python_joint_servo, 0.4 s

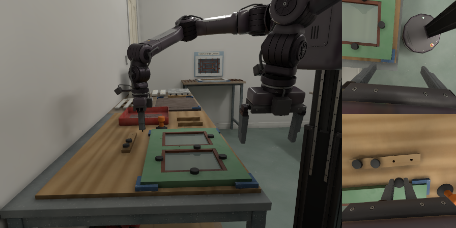R joints 90 50 -113 73 -68 6 -40, 540 -369 71, 0 0 -100, -43 -90 0, 23. L joints 112 39 -126 119 -54 12 51, 390 115 143, -9 -18 -98, -90 43 0, 110. Torso joints 831. Camera 833 484 330, -43 -87 -23, -89 45 -2
right.servo_j([1.562, 0.870, -1.965, 1.278, -1.181, 0.103, -0.693])
right.gripper.move(0.023)
left.servo_j([1.952, 0.677, -2.203, 2.071, -0.940, 0.205, 0.892])
left.gripper.move(0.110)
torso.move(0.831)

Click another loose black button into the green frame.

right.servo_j([1.605, 1.122, -2.005, 1.739, -1.170, -0.051, -0.521])
right.gripper.move(0.000)
left.servo_j([1.954, 0.677, -2.202, 2.069, -0.942, 0.208, 0.891])
torso.move(0.830)
